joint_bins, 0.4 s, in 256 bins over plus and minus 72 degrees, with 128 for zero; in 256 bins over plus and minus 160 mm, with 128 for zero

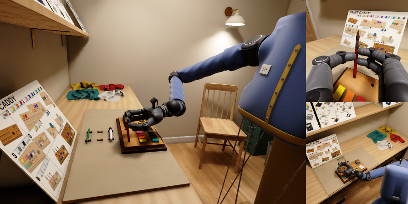R joints 52 51 -93 128 36 -39 135, 737 -36 919, 86 49 -15, 50 -86 2, 2, tips 0 -14 159, 15 11 160, -15 10 160. Torso joints 659. Base. Camera 740 645 1237, -15 -94 -30, -99 13 8

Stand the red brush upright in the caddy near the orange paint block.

129 128 127 128 129 129 128 0 128 128 128 128 128 128 128 128 128 128 128 128 128
